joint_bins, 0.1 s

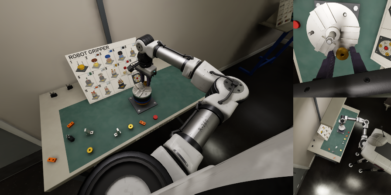R joints 73 94 -86 100 95 -93 -90, 713 -201 990, 0 0 -100, 89 46 0, 33. Torso joints 683. Base. Head -21 51. Camera 242 -27 1469, 59 -22 -78, -36 -93 0

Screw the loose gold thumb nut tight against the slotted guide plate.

128 128 128 128 128 128 83 77 127 128 128 128 128 128
